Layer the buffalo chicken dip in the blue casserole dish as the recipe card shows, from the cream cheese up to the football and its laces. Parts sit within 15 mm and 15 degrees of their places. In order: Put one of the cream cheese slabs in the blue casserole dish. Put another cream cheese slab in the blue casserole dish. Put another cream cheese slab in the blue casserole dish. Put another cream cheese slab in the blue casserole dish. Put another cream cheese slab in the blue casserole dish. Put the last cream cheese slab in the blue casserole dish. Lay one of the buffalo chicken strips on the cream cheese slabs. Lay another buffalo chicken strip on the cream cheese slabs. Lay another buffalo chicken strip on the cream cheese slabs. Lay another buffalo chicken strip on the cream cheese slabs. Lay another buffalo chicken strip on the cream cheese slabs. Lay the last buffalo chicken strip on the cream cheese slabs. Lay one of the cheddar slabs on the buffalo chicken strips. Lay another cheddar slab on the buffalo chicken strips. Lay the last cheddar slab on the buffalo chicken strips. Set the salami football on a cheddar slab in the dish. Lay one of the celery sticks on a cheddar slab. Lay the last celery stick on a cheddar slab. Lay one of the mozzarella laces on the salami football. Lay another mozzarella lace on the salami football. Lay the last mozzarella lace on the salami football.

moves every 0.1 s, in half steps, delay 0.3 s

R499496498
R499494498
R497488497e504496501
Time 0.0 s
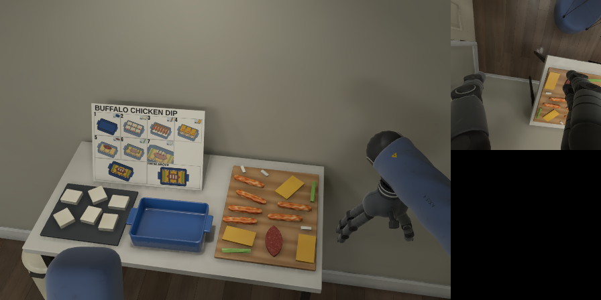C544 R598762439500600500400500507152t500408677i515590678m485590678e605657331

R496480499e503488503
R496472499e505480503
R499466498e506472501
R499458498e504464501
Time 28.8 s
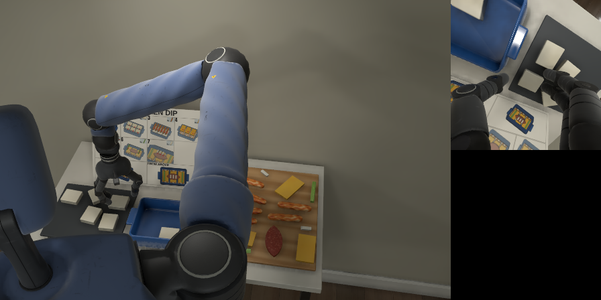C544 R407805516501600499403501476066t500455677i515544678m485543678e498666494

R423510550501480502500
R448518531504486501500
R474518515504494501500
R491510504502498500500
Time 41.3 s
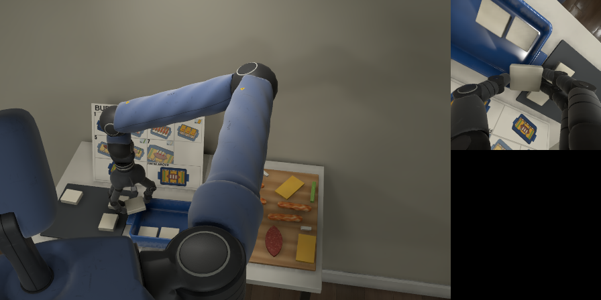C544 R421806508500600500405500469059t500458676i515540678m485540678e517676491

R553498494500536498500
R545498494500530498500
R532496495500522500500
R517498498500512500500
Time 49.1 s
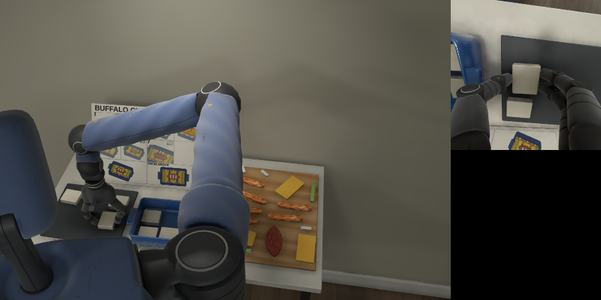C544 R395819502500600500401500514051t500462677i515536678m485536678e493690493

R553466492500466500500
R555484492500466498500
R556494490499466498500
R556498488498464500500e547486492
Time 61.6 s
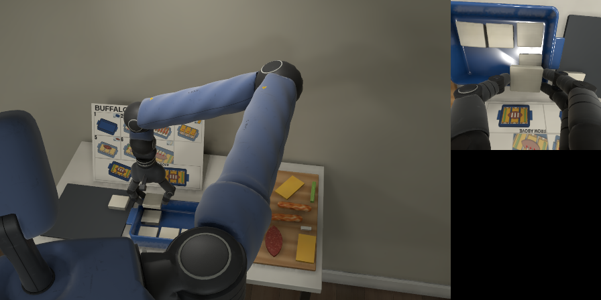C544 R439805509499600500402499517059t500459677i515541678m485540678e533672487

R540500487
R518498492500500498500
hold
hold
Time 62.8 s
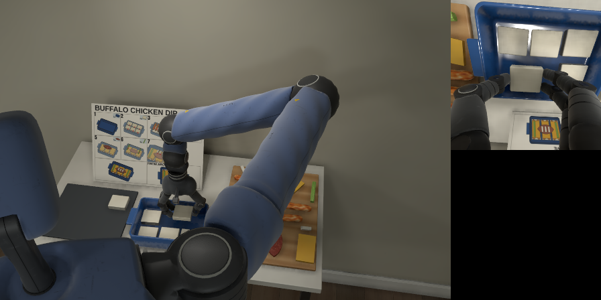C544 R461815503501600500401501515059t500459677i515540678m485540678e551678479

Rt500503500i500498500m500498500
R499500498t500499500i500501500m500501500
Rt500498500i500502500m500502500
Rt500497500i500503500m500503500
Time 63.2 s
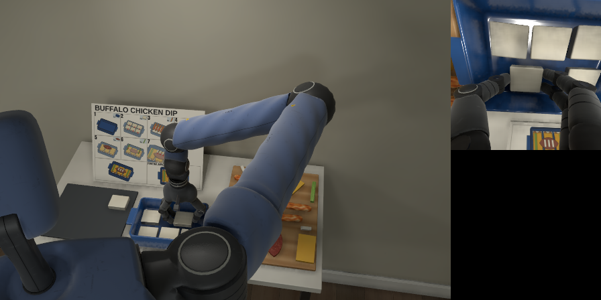C544 R461822503500600499401500515059t500459677i515540678m485540678e550683479

Rt500497500i500504500m500504500
Ri500502500m500503500
R499496498t500498500
R499496498500500498500
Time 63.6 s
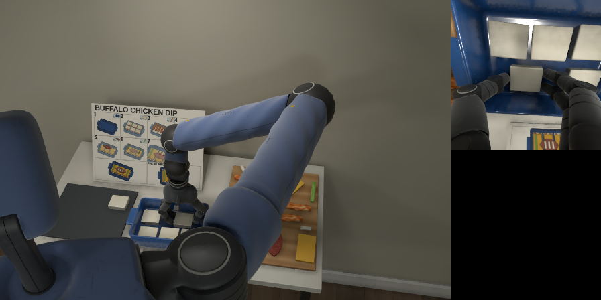C544 R461823503500600500401500515065t500456677i515543678m485543678e550683479

R494492499498500483500
R492486498495500468500e401484545
R488484499494500462500e376484549
R490484498494500462500t500504500i500496500m500496500e377492541
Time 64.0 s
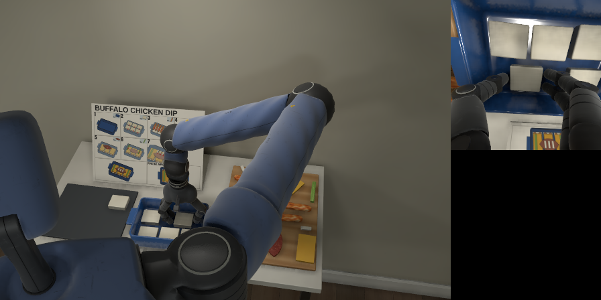C544 R461822503502600499401502515069t500454677i515545678m485545678e550683479

R499490498497500469500t500505500i500495500m500495500e401488530
R511496496499500479500t500505500i500495500m500495500e432484519
R522496495498500489500t500505500i500501500m500495500e465478510
R526494494499500496500t500501500i500499500m500499500e500482500
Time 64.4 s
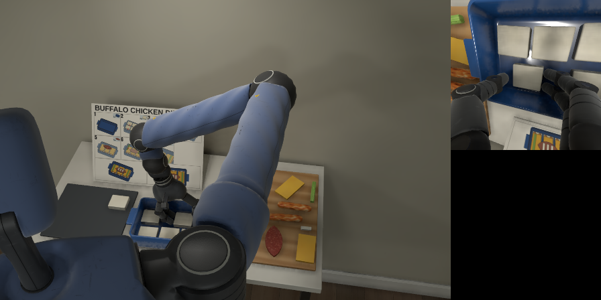C544 R460820503527596495405527515066t500455677i515543678m485544678e527680488

R525498491t500504499i500497499m500497499e513500497
R517496496t500507498i500493499m500494499e513502497
R509500496t500511498i500490499m500492499e504502499
Rt500509498m500492499
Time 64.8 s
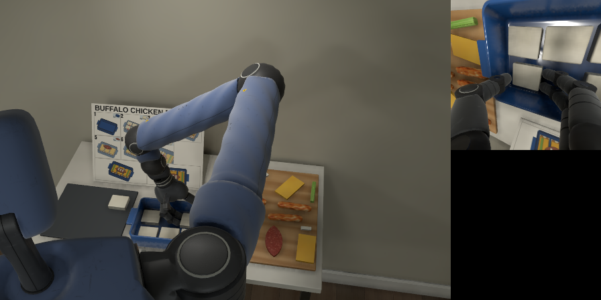C544 R465819502534594494407534514058t500460677i515541678m485540678e520676491

Rt500497501i500500501m500501500
Rm500503501
Rm500504501
R499496498
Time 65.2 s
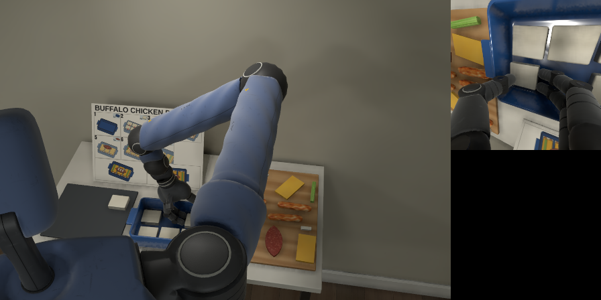C544 R467820502534594494407534514040t500470675i515532677m485532677e521675490

R497490497
R494478499
R490456500e493462503
R485430501e485432503
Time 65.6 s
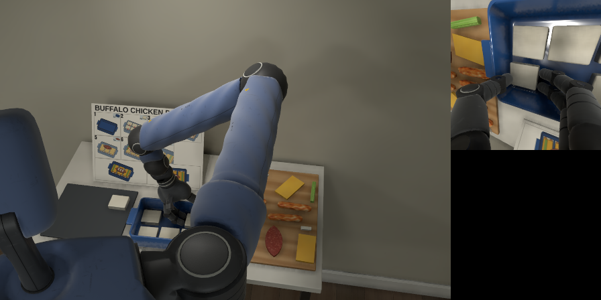C544 R467819502534594494407534514050t500463676i515535678m485536678e521675490

R468424507501500502500t500491500i500509500m500508500e487440501
R439440517502500509500t500487500i500513500m500513500e483464502
R418466524501502513500e472490506
R407488528501502515500e463506508
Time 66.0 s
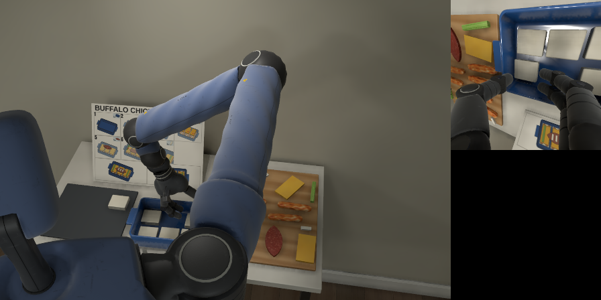C544 R465811503534594495407534514050t500463676i515535678m485536678e520666491

R403500529501502515500e459514509
R403502529503502515500e457518509
R405502527503502515500e461518507
R407502528505502515500e464522506
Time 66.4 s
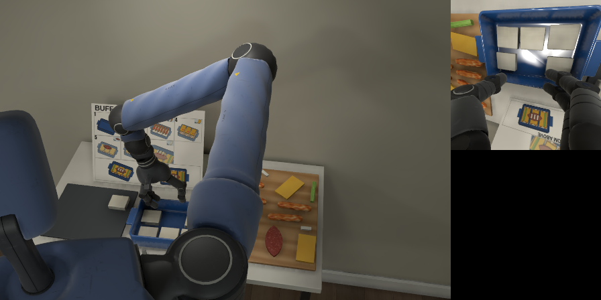C544 R446803509524597496404525515075t500451676i515548678m485548678e514661492

R405504527504502517500e460522505
R405504527504502517500
R407506528505500515500
R414512525503500515500
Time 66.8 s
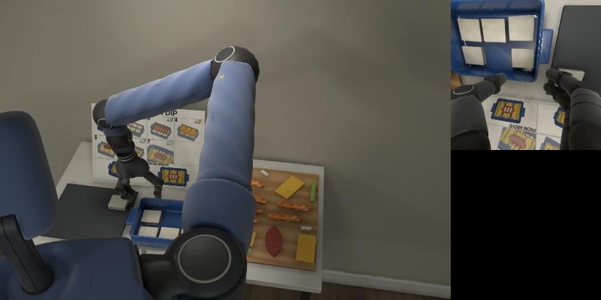C544 R425804516514599497403514517076t500450676i515548678m485548678e504665493

R430512519503502513500
R458514511
R481510504503500505500
R492504498
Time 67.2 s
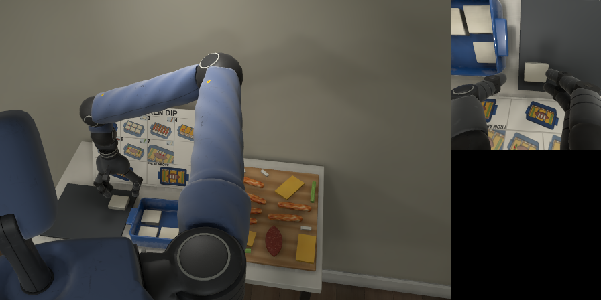C544 R405807522503600498402503518076t500450676i515548678m485548678e494670494

R499498498
hold
hold
R499510498e491508502
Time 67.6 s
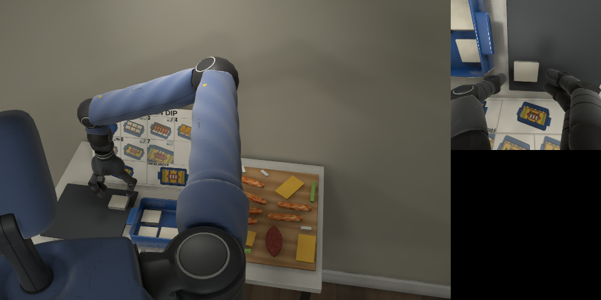C544 R401809524500600500402501519076t500450676i515548678m485548678e491673494

R499526498e490518500
R500538500e492530498
R500542500500498502500t500504500i500496500m500496500e494532499
R499536498t500505500i500495500m500495500
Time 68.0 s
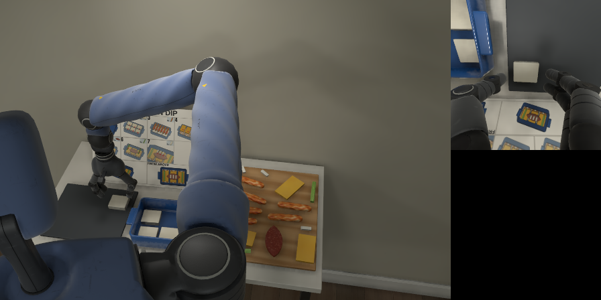C544 R401811524500600500402500519076t500450676i515548678m485548678e491673494

R500522498502500500500t500505500m500495500
R499508498t500505500i500495500m500495500
Rt500505500i500495500m500495500
Rt500505500i500495500m500495500
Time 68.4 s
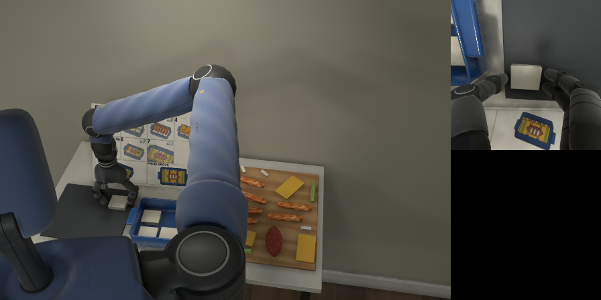C544 R401820524500600499402500518069t500454676i515545678m485545678e489679494

R499494498t500501500i500495500m500495500
R499488498t500502500i500498500m500499500
R499478498t500506499i500496499m500496499
R503460497t500511498i500494499m500494499
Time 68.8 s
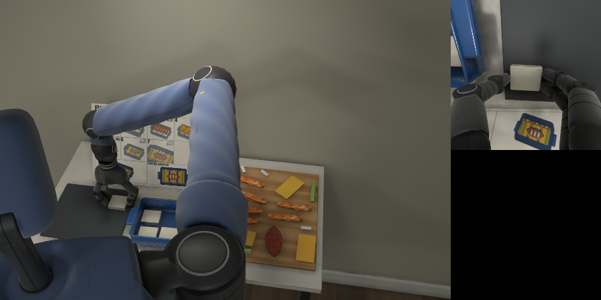C544 R401820524500600500402500518061t500457677i515541678m485541678e489679494

R508442494t500511498
R525428487t500511498i500492499m500492499
R546426480
R570446473498498500500e571456494
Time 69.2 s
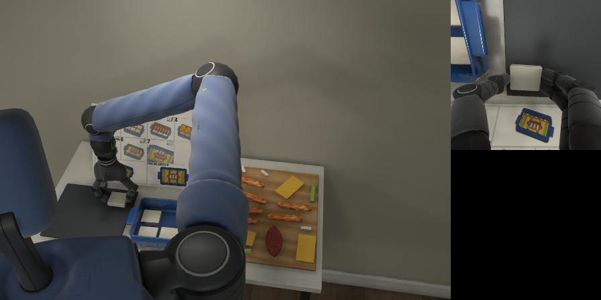C544 R401814524499600500402499518059t500458676i515540678m485540678e491677494

R586474465
R591494462500498498500
R595506461
R593504462498498500500e585500479
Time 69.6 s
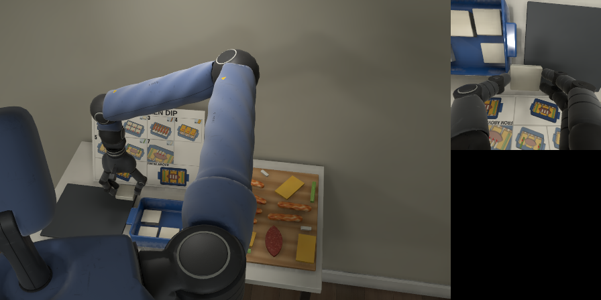C544 R414802519499600500402499517059t500459676i515540678m485540678e504667493

R593506462e588498475
R589504463e582502474
R579502467
R557504474499498498500
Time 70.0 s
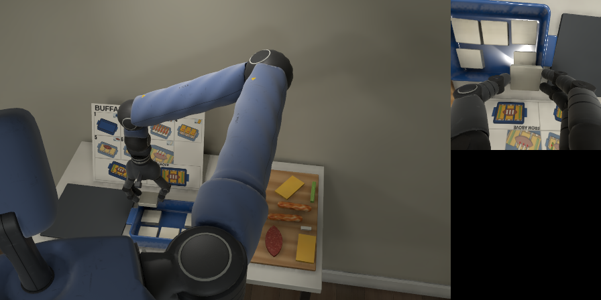C544 R432803512499600501401499516059t500459676i515540678m485540678e524665490

R535500483
R512498493
hold
hold
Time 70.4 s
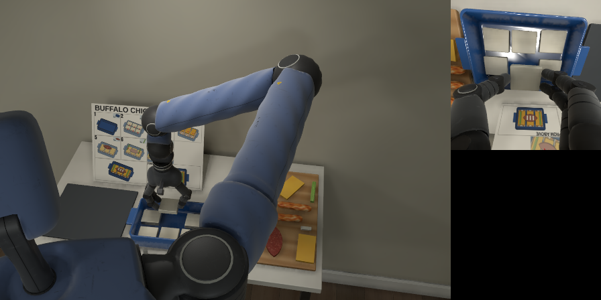C544 R450804505499600500401500515059t500459676i515540678m485540678e540665484

hold
R501514496
R500532498502500500500
R499548498e493528504
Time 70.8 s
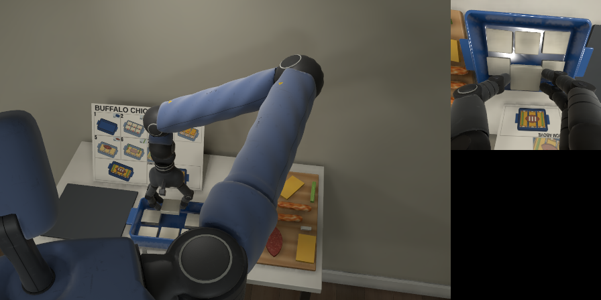C544 R451804504500600500401500515059t500459676i515540678m485540678e541665483

R497554497
R497546497
R499528498t500508499i500494499m500494499
Rt500503500i500498500m500498500
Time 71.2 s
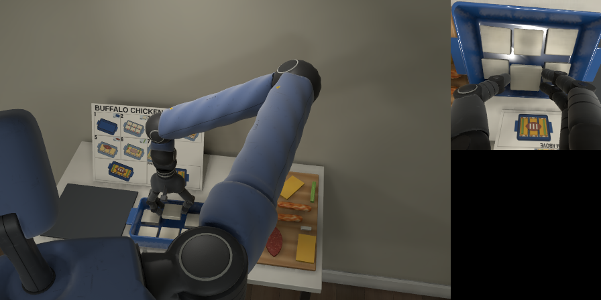C544 R451813504500600500401500515059t500459676i515540678m485540678e540669484

Rt500499500i500501500m500501500
R499492498t500498500i500502500m500502500
Rt500498500i500503500m500503500
Ri500502500m500502500
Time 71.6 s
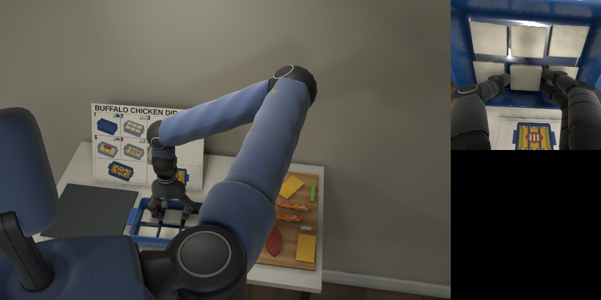C544 R451819505500600500401500515060t500458677i515540678m485540678e539674485

hold
R499496498
R499486498
R499472498
R499454498
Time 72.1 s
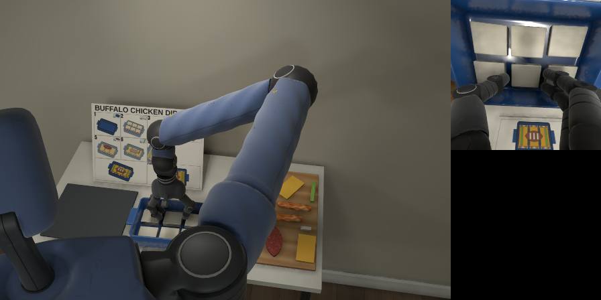C544 R451818505500600500401500515064t500456677i515543678m485543678e539674485

R499442496
R499450496e509470496
R500466498e502476499
R499484498
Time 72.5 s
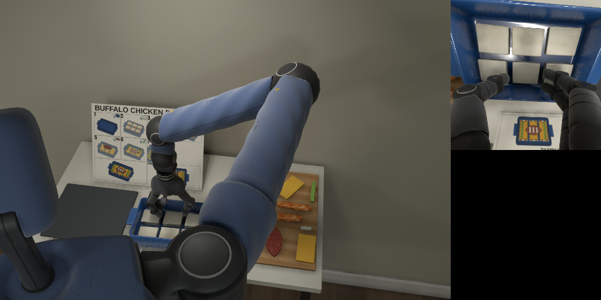C544 R451813505500600501401500515065t500456677i515543678m485543678e541671484

R498494500
hold
hold
hold
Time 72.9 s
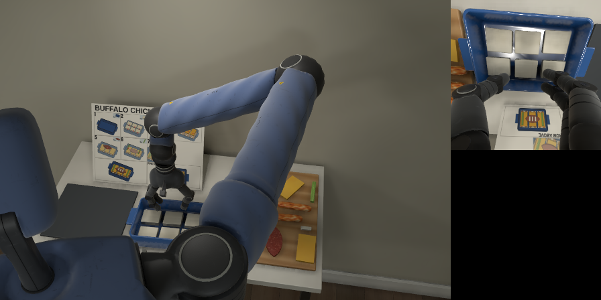C544 R451805504500600501401499515065t500456677i515543678m485543678e542665483

Rt500493502i500507501m500507501
Rt500479504i500522503m500519503
Rt500465503i500532502m500535502
Rt500461499i500540499m500536500
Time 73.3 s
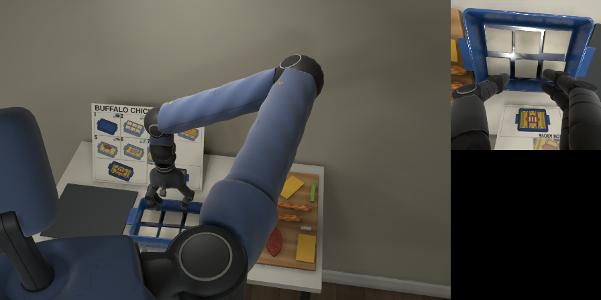C544 R451805505500600500401500515065t500456677i515543678m485543678e542666483

Rt500472496i500529497
Rm500517497
Rt500494498
Ri500502499
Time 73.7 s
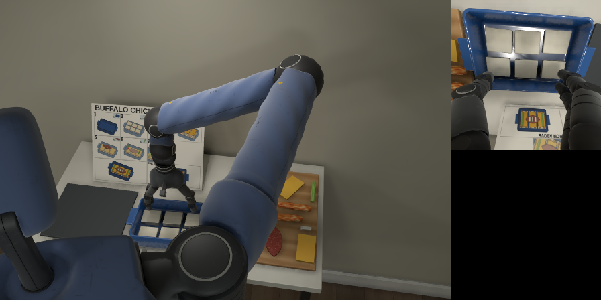C544 R451805505500600500401500515140t500417680i515580681m485579681e541666483

R500496498t500503499i500497499m500497499
R508498502500496500500t500512500i500489500m500488500
R515498508500492500500i500489500
R520500511500488502500t500511499i500489499m500490499
